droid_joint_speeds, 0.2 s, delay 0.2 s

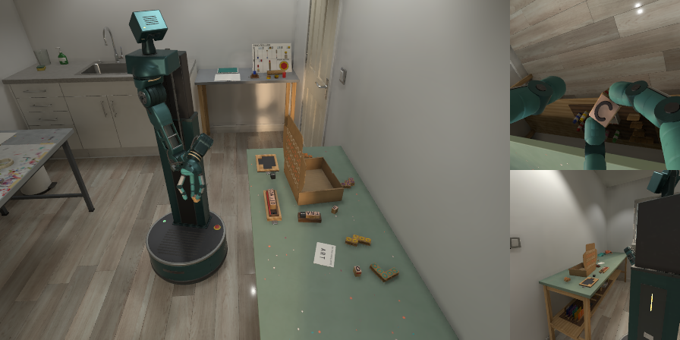R joints -63 15 123 -66 -108 -111, 383 264 103, 45 9 -89, -72 63 -30, 37, tips 0 -36 152, 20 11 156, -19 11 155. Torso joints 605. Base. Camera 1363 714 929, -82 -14 -55, -17 99 -1

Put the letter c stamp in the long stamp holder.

[0.00, 0.00, 0.00, 0.00, 0.00, 0.00, 0.85, 0.000, 0.000, 0.000, 0.000, 0.000, 0.000, 0.000, 0.000, 0.000, 0.000, 0.264, 0.011, 0.43]
